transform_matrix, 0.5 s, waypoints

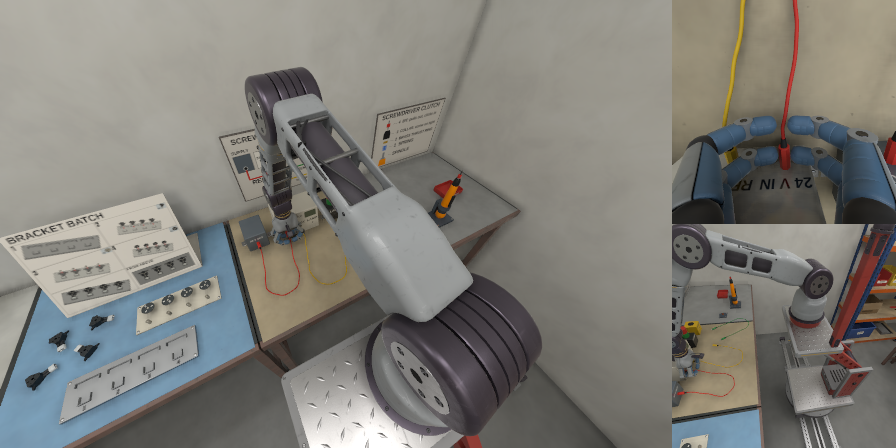R 777 72 33, 0 0 -100, 2 100 0, 10, tips 19 -15 130, 18 12 129, -18 14 129, -18 -15 130. Base. Head -27 49. Camera 188 155 772, 59 -30 -75, -45 -89 0
matrix: -1.000 0.025 -0.002 0.777 0.025 1.000 -0.003 0.072 0.002 -0.003 -1.000 0.033; gripper: 0.010; thumb: 0.019 -0.015 0.130; index: 0.018 0.012 0.129; middle: -0.018 0.014 0.129; ring: -0.018 -0.015 0.130
base: 0.000 0.000 0.000
head: -0.469 0.852

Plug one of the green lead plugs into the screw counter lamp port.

matrix: -0.991 -0.137 -0.003 0.730 -0.137 0.991 0.000 -0.007 0.003 0.000 -1.000 0.065; gripper: 0.025; thumb: 0.019 -0.021 0.130; index: 0.018 0.021 0.131; middle: -0.018 0.021 0.131; ring: -0.018 -0.021 0.131
